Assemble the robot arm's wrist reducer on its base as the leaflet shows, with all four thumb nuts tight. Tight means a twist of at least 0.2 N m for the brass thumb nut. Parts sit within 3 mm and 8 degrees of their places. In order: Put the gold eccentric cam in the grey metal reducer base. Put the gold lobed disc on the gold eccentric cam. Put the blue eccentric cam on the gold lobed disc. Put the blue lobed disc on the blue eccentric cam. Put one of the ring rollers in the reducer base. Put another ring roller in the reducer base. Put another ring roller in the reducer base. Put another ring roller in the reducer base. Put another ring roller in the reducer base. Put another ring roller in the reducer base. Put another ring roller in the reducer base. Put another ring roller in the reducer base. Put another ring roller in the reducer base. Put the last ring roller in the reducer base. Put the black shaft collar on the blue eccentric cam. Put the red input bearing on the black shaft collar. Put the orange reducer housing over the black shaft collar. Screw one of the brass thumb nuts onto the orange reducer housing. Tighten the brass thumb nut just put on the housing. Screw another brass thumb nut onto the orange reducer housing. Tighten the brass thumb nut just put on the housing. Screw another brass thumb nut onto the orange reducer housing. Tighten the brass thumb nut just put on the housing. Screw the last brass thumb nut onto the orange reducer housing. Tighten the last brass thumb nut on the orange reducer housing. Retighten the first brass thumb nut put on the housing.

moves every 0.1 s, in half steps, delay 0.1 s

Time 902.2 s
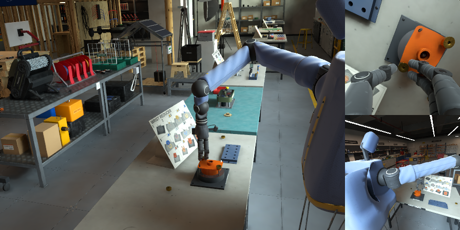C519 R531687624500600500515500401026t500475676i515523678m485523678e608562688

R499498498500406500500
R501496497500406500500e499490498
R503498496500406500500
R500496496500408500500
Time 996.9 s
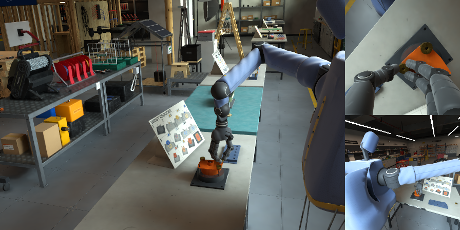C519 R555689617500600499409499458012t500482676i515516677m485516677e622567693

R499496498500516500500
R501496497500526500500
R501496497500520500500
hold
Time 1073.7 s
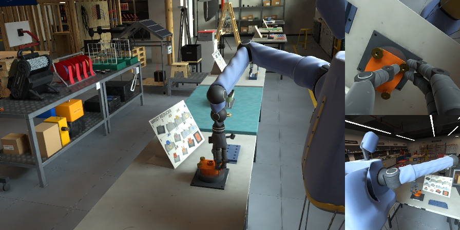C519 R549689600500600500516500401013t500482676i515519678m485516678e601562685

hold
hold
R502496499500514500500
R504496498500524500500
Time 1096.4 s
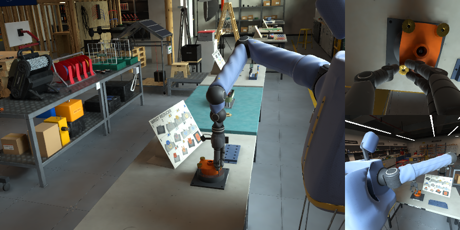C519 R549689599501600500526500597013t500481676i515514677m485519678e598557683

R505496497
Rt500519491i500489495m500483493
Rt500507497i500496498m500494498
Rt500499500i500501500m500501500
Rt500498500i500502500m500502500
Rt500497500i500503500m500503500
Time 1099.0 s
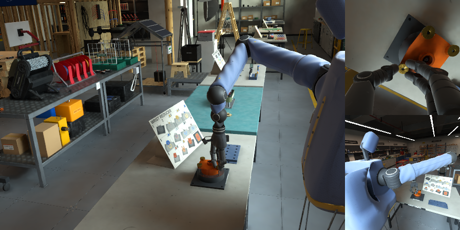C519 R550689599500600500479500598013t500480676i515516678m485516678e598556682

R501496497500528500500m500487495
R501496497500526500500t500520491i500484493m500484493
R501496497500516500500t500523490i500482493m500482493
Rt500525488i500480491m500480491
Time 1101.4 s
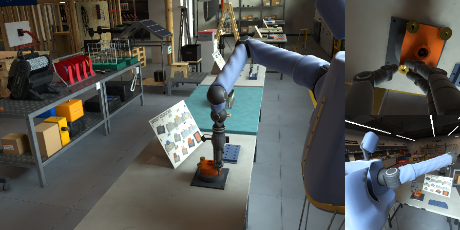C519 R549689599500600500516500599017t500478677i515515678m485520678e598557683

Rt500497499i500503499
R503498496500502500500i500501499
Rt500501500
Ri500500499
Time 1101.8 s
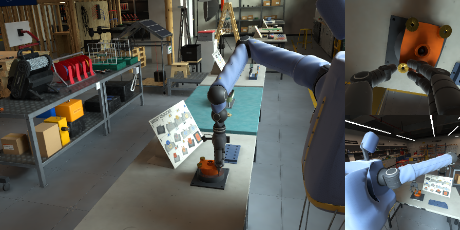C519 R550689599500600500517500599024t500475676i515520678m485523679e599557683

hold
Rt500501500i500499499
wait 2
R503492496
R503484496i500498500
R501474497
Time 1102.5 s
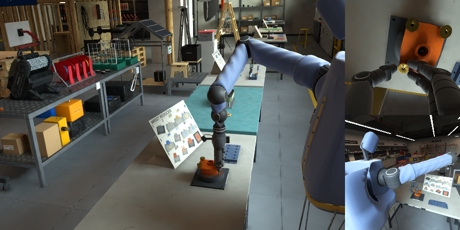C519 R550689599500600500517500599023t500476676i515520677m485523679e599557683

R501468497t500497500i500505501m500504500
R502462499t500488500i500516501m500512500e514476502
R500456504t500479501i500524501m500520500
R498444514500502500500t500480500i500522500m500519499
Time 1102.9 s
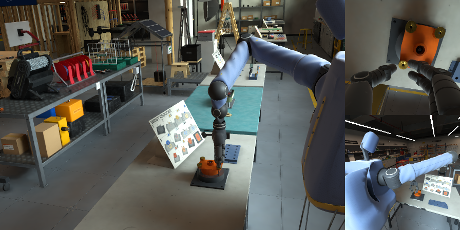C519 R550683599500600500517500599031t500473676i515524678m485527679e600553683

R497434526
R496426545502504499500
R494426564502506499500t500498500e576472522
R491432574500508500500t500499500m500501500e583480523
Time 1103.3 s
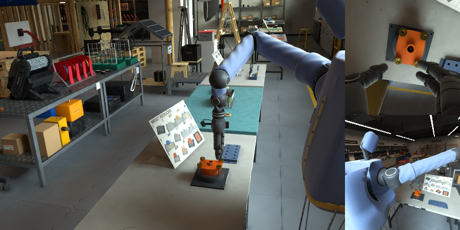C519 R549669605500600500519500598070t500453677i515545678m485545678e610547686

R491440581500506500500e577492519
R492454573502506499500
R490464565502506499500
R492474551502504499500
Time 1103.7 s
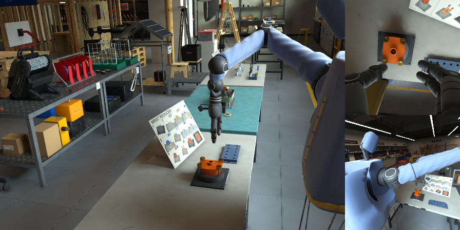C519 R547657622499600499523501597071t500452677i515546678m485546678e626544690

R496482536502504499500e527490504
R500490518e516486501
hold
hold
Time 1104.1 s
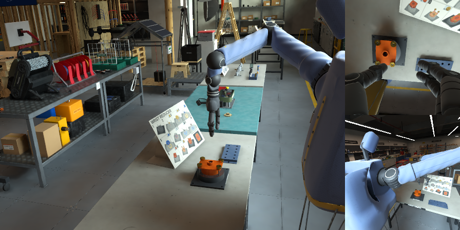C519 R546653631500600499526501597071t500452677i515546678m485546678e632542691

hold
hold
hold
hold
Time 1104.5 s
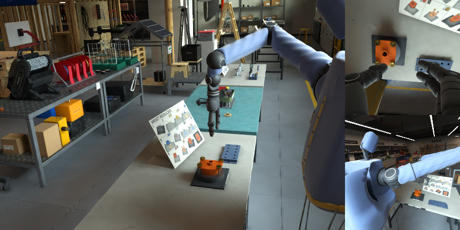C519 R546653631500600500526500597071t500452677i515546678m485546678e632542691

hold
hold
hold
hold
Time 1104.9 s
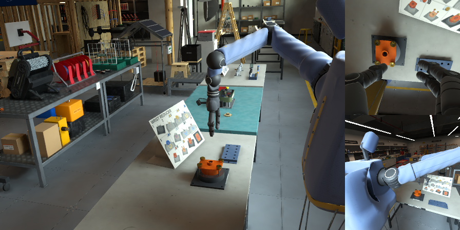C519 R546653631500600500526500597071t500452677i515546678m485546678e632542691

hold
hold
hold
hold
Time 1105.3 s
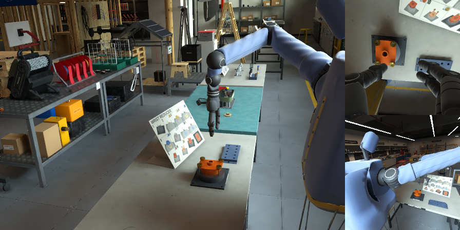C519 R546653631500600500526500597071t500452677i515546678m485546678e632542691

done
